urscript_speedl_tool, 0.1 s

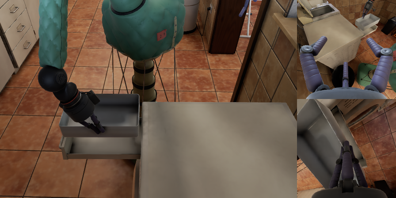R -159 670 563, 42 91 1, 1 1 -100, 7. L 363 412 977, -50 37 -78, -84 -41 35, 102. Camera 1579, 1 68 73, 100 -1 0

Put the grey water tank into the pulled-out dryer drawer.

speedl(in_tool([-0.032, 0.002, 0.098, 0.00, 0.00, 0.05]), a=5) # right
rq_move(255) # right
speedl(in_tool([0.000, 0.000, 0.000, 0.00, 0.00, 0.00]), a=5) # left
rq_move(0) # left
